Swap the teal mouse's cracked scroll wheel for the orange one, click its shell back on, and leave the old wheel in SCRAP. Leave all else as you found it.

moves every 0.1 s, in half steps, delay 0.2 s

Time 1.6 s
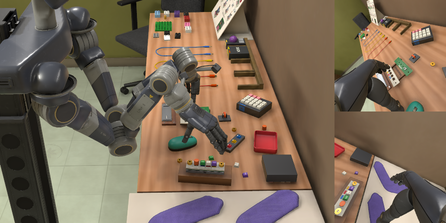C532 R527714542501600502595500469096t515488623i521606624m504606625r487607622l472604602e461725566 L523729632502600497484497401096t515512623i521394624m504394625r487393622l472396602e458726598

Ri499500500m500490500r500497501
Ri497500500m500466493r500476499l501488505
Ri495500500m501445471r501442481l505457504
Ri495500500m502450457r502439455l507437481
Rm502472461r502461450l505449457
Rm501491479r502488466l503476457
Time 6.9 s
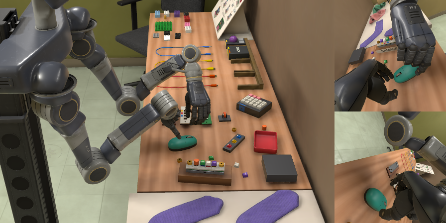C532 R504747610540590517464498593046t515505624i515589626m506544574r490540566l479539560e439741551 L520746626484599503463491593030t515475624i521431626m504431625r488430622l473428609e460736643

hold
Ri500502500
R502504500t500505500i500497500r500500499 L499500496
R506510501t500501500i500499500r499500500 L497504493
R512518502500498498500t500505500i501497500r500500499 L494508491
R516526503t500498500i500501500r500500501 L493510486
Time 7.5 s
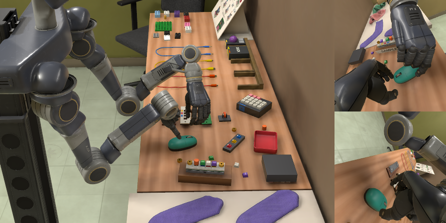C532 R505748610540590517464498593044t515506624i515588626m506544574r490540566l479539560e439741551 L520746625484599503463492593030t515475624i521431626m504431625r488430622l473428609e460736643

R517532506 L492514482
R517534506 L490516480
R515534505 L491516484
R510530502 L492516488
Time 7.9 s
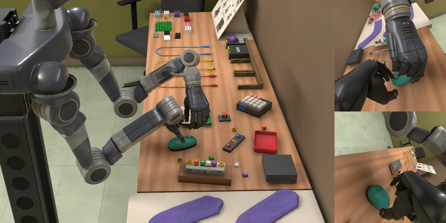C532 R509754611540590518463498593045t515506625i515588626m506544574r490540566l479539560e439741551 L519749622484599503463491593030t515475624i521431626m504431625r488430622l473428609e458737642

R504524501 L491514492
R502518500t500503500i500499500r500500499 L493512494
R500512500t500504500i500498500 L493512496
Rt500504500 L495510497
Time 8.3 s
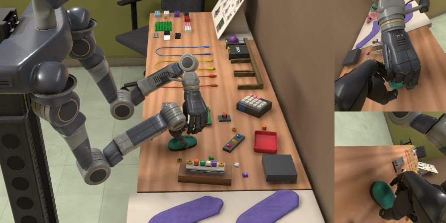C532 R511761612540590518463498593045t515505624i515588626m506544574r490540567l479539560e439741550 L517753620484599503463491593030t515475624i521431626m504431625r488430622l473428609e455739641

R498500500t500504500i500497500 L496508499
R498500500t500504500 L498506500
Ri500498500 L498504500
Rt500503500i500497500
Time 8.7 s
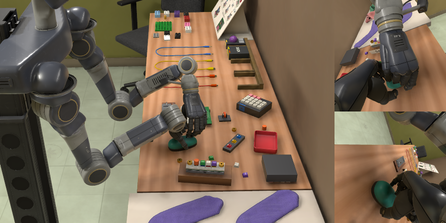C532 R511762612540590518463498593039t515510625i515586626m506544574r490540566l479539560e439742550 L517755620484599503463491593030t515475624i521431626m504431625r488430622l473428609e453740640

Rt500503500 L498502500
Rt500503500i500497500 L498504500
Rt500499500i500497500
Rt500498500i500496500 L498506500i500499500m500499500
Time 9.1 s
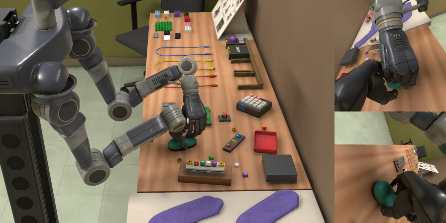C532 R511762612540590518463498593034t515513625i515582626m506544574r490540566l479539560e439742550 L517755620484599503463492593029t515475624i521431625m504431625r488430622l473428609e453740640

R498496500i500495500 L498512502
R498492500i500499500 L495520503
R498488500t500511499i501490499m500500499r500500499l500500499 L495528505m500498501
R500486502t501523497i502479496m500500497r500500497l500500497 L494534507504500503500i500497501
R500488502t502531493i503471492l501500497 L494538509
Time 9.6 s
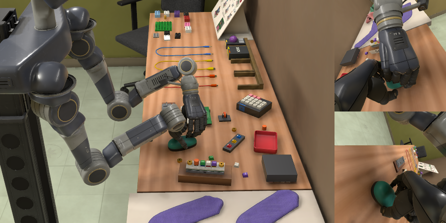C532 R511761612541590518463498593035t515512625i515579626m506544574r490540566l479539560e439741550 L517756620485599502463493593029t515476624i521432625m504432624r488430622l473428609e452740640

R500490502m500500497r500500497 L494540511m499496503
Rt504527493i504475493m500500497r500500497l501501498 L496540511i499495502m499495504
Rt504515496i503485496m500500497l500500498 L496538511i499494502
Rt503508499i502491499m500500497r500500497l500500498 L496528509m499494505
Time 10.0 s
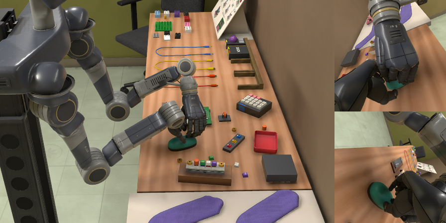C532 R510757612541589518463498593014t513526623i515567624m506543571r490540563l479539557e440741551 L516756619487599500464495593028t515476624i522433624m504433623r488430622l473428609e451740640

Rt502502500i500497500r500501498l500501498 L496516507i499493503m499493505
R500506500500498500500t502499500i500500501r500502499l500501500 L500496502
R498502498t502500500i500501500m500500501r500501501 L500476498
R493492494501500496500m500500502r500500502l500499502 L503458496i500499500
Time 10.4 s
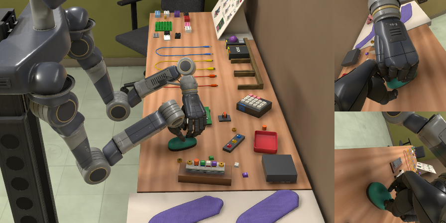C532 R510757613541589518463498593012t514527623i516565624m506543567r490540560l479540554e440741551 L517756620486599501463494593030t515476624i521431625m504431625r488430622l473428609e452740640

R484478490503500495500 L504448499i500503499m501503498
R472466488503500495500t501505500i500495500 L504448501i501504499
R464464484501500494500t500506499i500494499 L504450501m501504498e528480524
R463466482t500501501i499499501m500500506r500500505l501500504 L504462501m500502499e522482533
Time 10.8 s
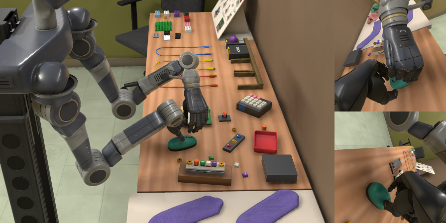C532 R509755612543588519463498593012t515527623i516566624m506543569r490541561l478540556e439742550 L518748620484599503464491593033t515476624i520428626m503427628r488430622l473428609e457738641

R464472484t499500501i499499501 L504474503e515486528
R473482490 Le507492514
R487492495t500502501i500496501l500500501
Rt500503500i501495500
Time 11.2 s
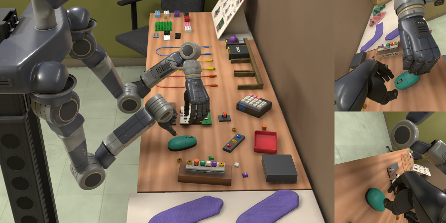C532 R502747609546587520463498593008t515530624i515563625m507543573r490540565l479539559e435743546 L519740621484599503464491593030t515476624i521430626m504430626r488430622l473428609e462734646

Rt500504500i501495500 L498498500
Rt500504500i501493500
Rt500504500
Rt500504500i501494499 L498500498
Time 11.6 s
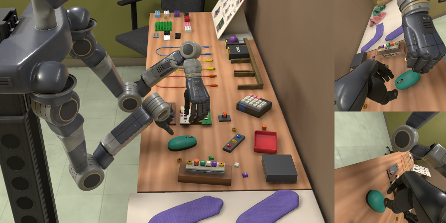C532 R500746608545587520463498593003t515533624i516558626m507543575r490541566l479539560e434743546 L519739621484599503464491593030t515476624i521430626m504431625r488430622l473428609e462734647

Rt500504500
Rt500504500
Rt500504500i500499500
Rt500504500
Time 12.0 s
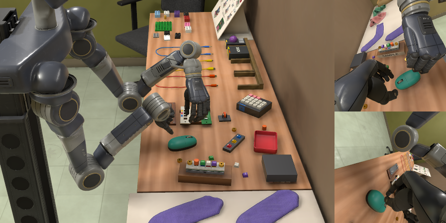C532 R500746608545587520463498593000t515537624i517551625m507543575r490541566l479539560e434743546 L519739621484599503464491593030t515476624i521430626m504431625r488430622l473428609e462734647

hold
Rt500497501i499505501 L498500500
R500500500t500481501i498521502 L498502500e498500508
R502502500t500468500i498534500 L496506499e495500513
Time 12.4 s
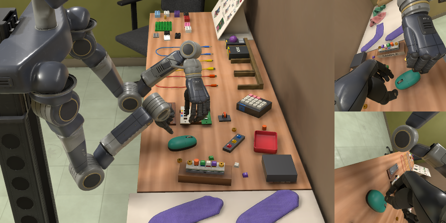C532 R500746608545587520463498593000t515540625i517552626m507543575r490541566l479539560e435743546 L519740621484599503464491593030t515476624i521430626m504431625r488430622l473428609e462734647

R506506501500500502500i499526499 L496510499e492502511
R507506504t500480499i500518498 L496514497e491504504
R509506504500500502500t500491499i500508499 L496516497
R510508502 L496516499
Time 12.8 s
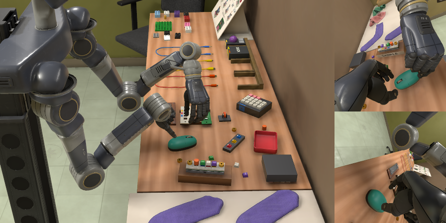C532 R501747608545587520463498593033t515514626i515581627m507543575r490541566l479539560e435743546 L519741621484599503464491593030t515476624i521430626m504431625r488430622l473428609e461734648

R510510502500500502500 L496516499
R509508504500500502500 L496516497
R509508504500502502500 L496516497
R509508504500502502500 L496516499
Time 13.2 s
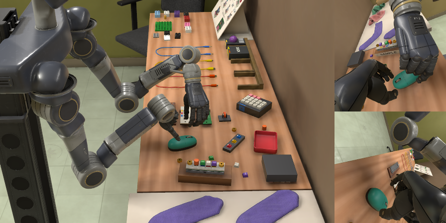C532 R504749609543588519463498593046t515505625i515589626m507543575r490541566l479539560e436742548 L518745621484599503464491593030t515476624i521430626m504431625r488430622l473428609e458736648

R510508502500500502500 L496516499
R510506502500500502500 L496516497
R509508504500500502500 L496514497
R509510504500500502500 L494512499
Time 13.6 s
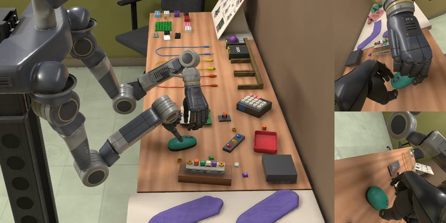C532 R506751610542589519463498593046t515505625i515589626m507543575r490541566l479539560e438742549 L518749621484599503464491593030t515476624i521430626m504431625r488430622l473428609e456737648

R508512502 L494512499
R506514501 L495512497
R506518501500500500500 L493510496
R504520501 L495510497
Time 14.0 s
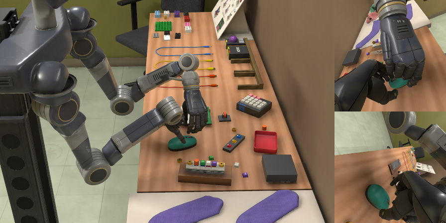C532 R508754611540590518463498593046t515505625i515589626m507543575r490541566l479539560e440741550 L517752620484599503464491593030t515476624i521430626m504431625r488430622l473428609e454738647

R504520501 L496510497
R504520501 L496508497
R504520501 L496506499
R502516500500500500500
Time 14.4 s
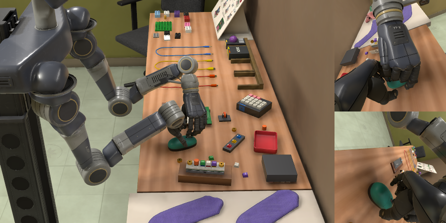C532 R510758612540590518463498593046t515505625i515589626m507543575r490541566l479539560e439741550 L517755620484599503464491593030t515476624i521430626m504431625r488430622l473428609e452739647

R500512500t500501500i500499500 L498502500
R498508500t500504500i500497500 L498504498
R498504500 L498506500i499500499
R498502500i500497500 L498506500m500499500
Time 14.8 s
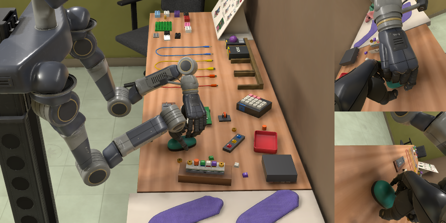C532 R511762612540590518463498593046t515505625i515589626m507543575r490541566l479539560e439742549 L516755620484599503464491593030t515476624i521430626m504431625r488430622l473428609e452739647

Rt500503500i500496500
Rt500503500
Rt500503500i500496500
Rt500503500i500496500 Li500500501
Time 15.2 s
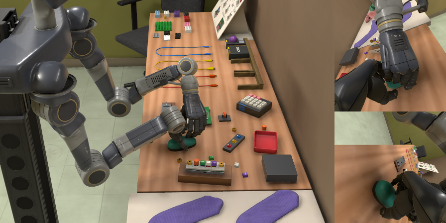C532 R511763612540590518463498593040t515508625i515585626m507543575r490541566l479539560e439742549 L516756620484599503464492593030t515476624i521431625m504431625r488430622l473428609e452739647

Rt500503500i500496500 Lm500498501
Rt500503500i500500499
Rt500503500
Rt500499500i500501500
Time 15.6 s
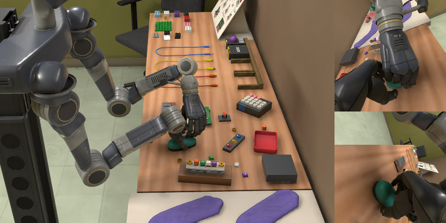C532 R511763612540590518463498593035t515512625i515581626m507543575r490541566l479539560e439742549 L516756620484599502464492593030t515476624i521431625m504431625r488430622l473428609e452739647

Rt501508499i501490500m500500499r500500499l500500499 Lm501498501
Rt501520497i502478497m500500497r500500497l500500497
Rt502530493i503469493
Rm500500497r500500497l501500497 Li499499500m500498501
Rt503531492i504469492m500500497r500500497l501501498
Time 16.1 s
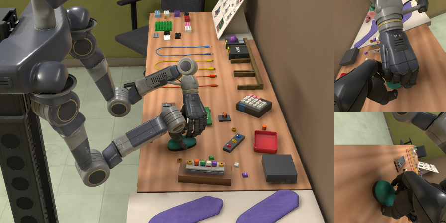C532 R511763612540590518463498593032t515514624i515580625m507543574r490541565l479539559e439742549 L516756620484599502464492593030t515476624i521431625m504431625r488430622l473428609e452739647

Rm500500497l501501498
R500496500m500500497r500500497l500500498 L496514501
R498492500t502530493m500500497l500500498 L495524503
R496488501500498500500i503468492m500500497r499500497l500500498 L493532505
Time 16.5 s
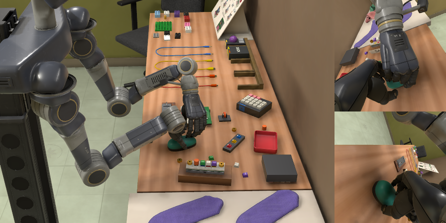C532 R511763612540590518463498593030t515516624i515579625m507544570r490541561l479540555e439742549 L516756620484599502464492593030t515476624i521431625m504430625r488430622l473428609e452739647

R496484501 L491540506
R497482504500496500500m500500497r500501497l500501498 L490544508i500497502
R497478505 L490546510
R497478505 Li500496503
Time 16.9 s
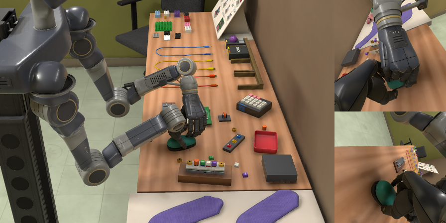C532 R510761612540590518463498593030t515515625i515579625m507544566r490540559l479540553e440741549 L517756620487599500463495593029t515476624i521433624m504431625r488430622l473428609e451740646

Rt501531492i504470492m500501498r499501499l500501499 Li500496504
L491536506i499495504
R500486502 L491524504i499494504m499498501
R500484502 L492506500
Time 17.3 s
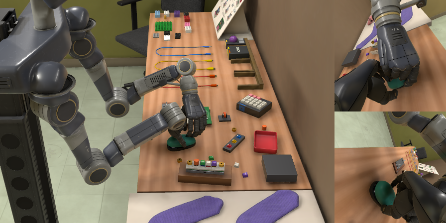C532 R510760612539590518461498592030t516515625i515577626m507544564r490541557l478541551e440741550 L517756620487599499464496593029t515476624i521433624m504431625r488430622l473428609e450740646

R498482502503500496500 L495484497i500493502m500501500
R493476496504502493500 L499464496i500493501m500502499
R484472490502502492500 L501452496i501494501
R474470486501502494500 L504450499i501495500
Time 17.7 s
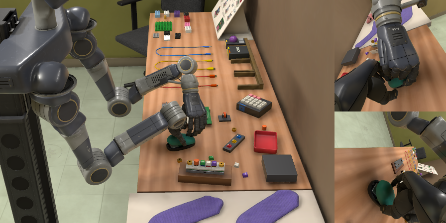C532 R510758613540590519461498592031t517515625i516577626m507545563r490542556l478542551e440741550 L517754621484599501463493593030t515476624i520432627m504429626r488430622l473428609e452739647

R466468485501502496500 L506452501
R463470482 L506460501i500503498
R462472484 L504470501i500504498e519486514
R470478488500500500500 L500484500i500504499e511490515
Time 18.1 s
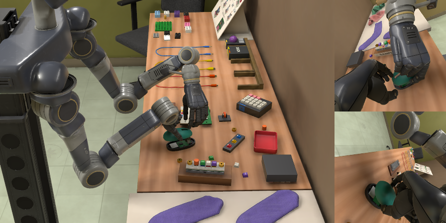C532 R506751610545587520463498593030t515515625i516578626m507545563r490542556l478542551e437743547 L518744621484599503464491593032t515476624i521426627m504431625r488430622l473428609e459736648

R481486492 L498494500
R491494494 L498498498i500501500
hold
hold
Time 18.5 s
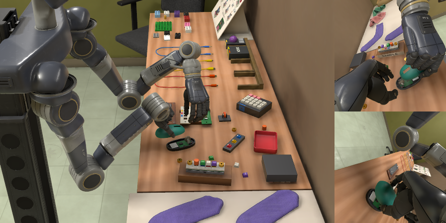C532 R499746608545587520463498593030t515515625i516578626m507545563r490542556l478542551e435743545 L518740621484599503464491593030t515476624i521430626m504431625r488430622l473428609e461734650

R498500500
L498500500
hold
hold
